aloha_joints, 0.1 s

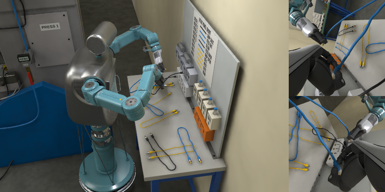R joints 106 42 -83 121 83 -56 -14, 450 -50 260, 46 0 -89, 0 100 0, 3, tips 19 34 106, 19 57 107, 7 46 62. L joints 98 57 -74 125 91 -59 -28, 449 128 262, 47 0 -88, -1 100 0, 2, tips 18 -34 106, 19 -57 108, 7 -45 62. Torso joints 319. Base. Camera 426 -1424 1245, -6 79 -61, 100 5 -2
[1.714, 0.990, -1.294, 2.179, 1.587, -1.033, -0.487, 0.02, 0.018, -0.034, 0.106, 0.019, -0.057, 0.108, 0.007, -0.045, 0.062, 1.847, 0.725, -1.455, 2.118, 1.457, -0.979, -0.243, 0.03, 0.019, 0.034, 0.106, 0.019, 0.057, 0.107, 0.007, 0.046, 0.062, 0.319, 0.000, 0.000, 0.000]

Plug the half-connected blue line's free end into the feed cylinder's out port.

[1.716, 0.988, -1.293, 2.181, 1.586, -1.034, -0.483, 0.00, 0.019, -0.041, 0.103, 0.020, -0.049, 0.103, 0.007, -0.045, 0.062, 1.846, 0.729, -1.453, 2.122, 1.456, -0.976, -0.242, 0.00, 0.020, 0.039, 0.104, 0.021, 0.049, 0.102, 0.007, 0.046, 0.062, 0.319, 0.014, 0.035, 0.092]
